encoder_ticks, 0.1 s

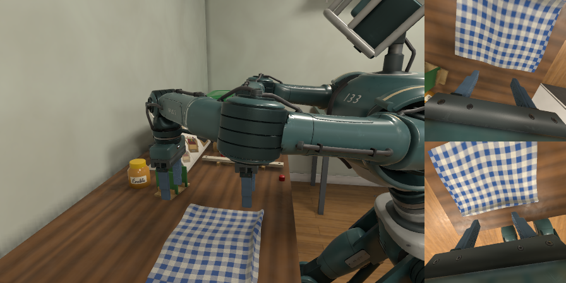R joints 98 -13 -88 80 98 -91 94, 343 164 944, -1 1 -100, 0 -100 -1, 70. L joints 102 32 -99 81 100 -89 -131, 533 161 943, 0 0 -100, 0 100 0, 70. Torso joints 325. Base. Camera 287 734 1248, 23 -93 -30, -97 -23 -3
3161,1898,1047,2963,3162,1016,3118,70,3206,2407,923,2970,3190,1038,555,70,325,0,0,2048

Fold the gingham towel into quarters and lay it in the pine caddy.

3160,1898,1047,2961,3161,1017,3120,70,3205,2408,923,2972,3185,1042,553,70,325,0,0,2048
